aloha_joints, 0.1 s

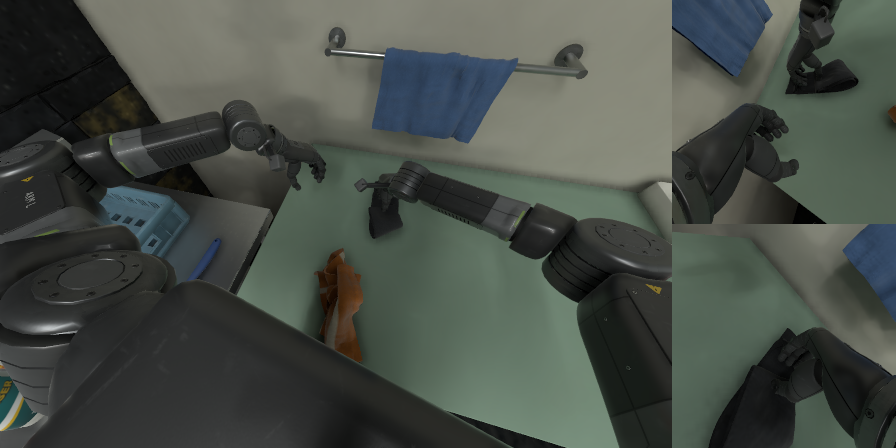R joints 77 5 -98 75 45 -54 60, 537 103 30, 1 0 -100, 90 44 1, 30, tips 15 24 125, 21 69 125, 4 69 125, -13 70 121, -28 71 109. L joints 58 77 -62 117 77 -53 7, 432 298 132, 0 0 -100, -84 54 0, 46, tips 15 -16 124, 21 -77 125, 4 -77 125, -13 -78 121, -28 -80 109. Torso joints 299. Base. Head 26 54. Camera 75 34 578, 49 25 -83, 43 -90 -1
[1.016, 1.339, -1.074, 2.045, 1.342, -0.916, 0.123, 0.48, 0.015, -0.016, 0.124, 0.021, -0.077, 0.125, 0.004, -0.077, 0.125, -0.013, -0.078, 0.121, -0.028, -0.080, 0.109, 1.351, 0.087, -1.706, 1.302, 0.793, -0.949, 1.042, 0.31, 0.015, 0.024, 0.125, 0.021, 0.069, 0.125, 0.004, 0.069, 0.125, -0.013, 0.070, 0.121, -0.028, 0.071, 0.109, 0.299, 0.000, 0.000, 0.000, 0.449, 0.949]

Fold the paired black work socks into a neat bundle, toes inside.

[1.016, 1.339, -1.074, 2.045, 1.341, -0.916, 0.123, 0.48, 0.015, -0.016, 0.124, 0.021, -0.077, 0.125, 0.004, -0.077, 0.125, -0.013, -0.077, 0.122, -0.028, -0.080, 0.109, 1.366, 0.104, -1.693, 1.339, 0.774, -0.960, 1.061, 0.41, 0.016, 0.017, 0.125, 0.021, 0.074, 0.125, 0.004, 0.074, 0.125, -0.013, 0.075, 0.121, -0.028, 0.076, 0.109, 0.299, 0.000, 0.000, 0.000, 0.449, 0.949]
